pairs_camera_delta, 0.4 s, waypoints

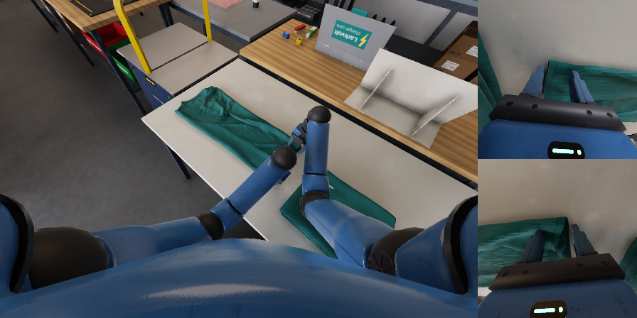R 270 -59 857, -9 43 90, 72 66 -24, 55. L 139 78 779, -2 36 93, -72 -66 24, 50. Base. Head 0 60. Camera 736, 0 -50 -87

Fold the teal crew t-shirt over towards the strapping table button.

R: position x=-1 y=+5 z=+10 | L: position x=-1 y=+3 z=+8 | base forward=+0 left=+0 turn_left=+0.0
